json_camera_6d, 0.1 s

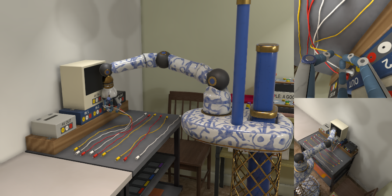R -207 67 1818, 6 88 47, -90 -15 41, 17, tips 0 -34 147, 8 2 145, -7 2 145. Base. Camera 608, -2 -97 -25
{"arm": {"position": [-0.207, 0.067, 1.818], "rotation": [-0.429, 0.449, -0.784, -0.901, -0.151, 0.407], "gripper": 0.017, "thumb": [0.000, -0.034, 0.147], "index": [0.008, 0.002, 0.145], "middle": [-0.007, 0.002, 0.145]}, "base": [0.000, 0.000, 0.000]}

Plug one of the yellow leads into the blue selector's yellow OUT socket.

{"arm": {"position": [-0.206, 0.067, 1.818], "rotation": [-0.430, 0.449, -0.783, -0.900, -0.149, 0.409], "gripper": 0.002, "thumb": [0.000, -0.034, 0.146], "index": [-0.001, 0.001, 0.142], "middle": [0.000, 0.002, 0.142]}, "base": [0.000, 0.000, 0.000]}
